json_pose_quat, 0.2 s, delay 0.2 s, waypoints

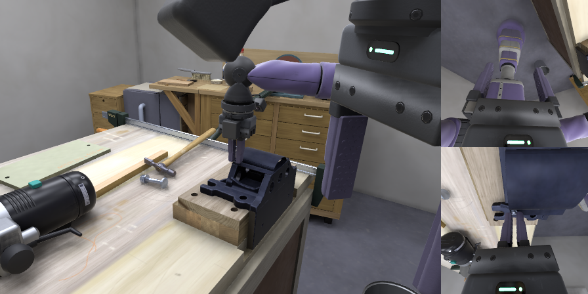R 271 -488 1041, 0 0 -100, -78 63 0, 6. L 327 -13 1221, 0 0 -100, 0 -100 0, 68. Camera 442 103 1313, -21 -90 -38, -98 21 3
{"right": {"position": [0.271, -0.488, 1.041], "rotation": [0.001, 0.431, -0.902, -0.002], "gripper": 0.006}, "left": {"position": [0.327, -0.013, 1.221], "rotation": [0.001, -1.000, 0.000, 0.001], "gripper": 0.068}}

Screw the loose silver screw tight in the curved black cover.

{"right": {"position": [0.274, -0.492, 1.041], "rotation": [0.002, 0.100, -0.995, -0.001], "gripper": 0.011}, "left": {"position": [0.327, -0.014, 1.221], "rotation": [0.001, -1.000, 0.000, 0.000]}}
